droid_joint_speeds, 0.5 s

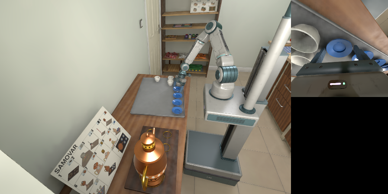R joints 75 50 39 129 -58 14 -32, 394 -201 24, 22 20 -96, -67 75 0, 93. Torso joints 565. Camera 304 965 827, 27 -75 -61, -96 -28 -8

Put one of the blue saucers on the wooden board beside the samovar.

[-0.01, 0.00, -0.01, 0.00, 0.00, -0.01, 0.01, 0.33, 0.000]
